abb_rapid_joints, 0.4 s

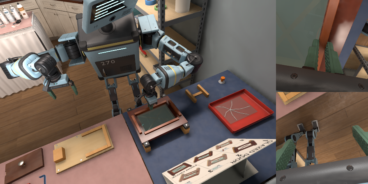R joints 126 68 -79 130 108 -104 64, 358 -297 278, 1 0 -100, 0 -100 0, 110. L joints 93 41 -79 119 75 -95 -1, 415 159 88, 0 0 -100, -97 -23 -1, 13. Torso joints 432. Base. Camera 1036 61 904, -68 4 -73, 18 98 -11
T_ROB_R: MoveAbsJ [126.1,68.5,-79.3,129.8,107.7,-103.6,63.9], vmax, fine, tool0;
T_ROB_R: g_MoveTo 110.0;
T_ROB_L: MoveAbsJ [92.8,40.9,-78.6,119.0,74.7,-95.5,-1.1], vmax, fine, tool0;
T_ROB_L: g_MoveTo 13.2;
Set_torso [432.4];
Set_base [0.0,0.0,0.0];

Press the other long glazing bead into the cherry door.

T_ROB_R: MoveAbsJ [126.0,68.3,-79.3,129.5,107.7,-103.6,63.7], vmax, fine, tool0;
T_ROB_L: MoveAbsJ [91.8,40.8,-79.3,118.3,73.4,-94.4,-1.6], vmax, fine, tool0;
T_ROB_L: g_MoveTo 0.2;
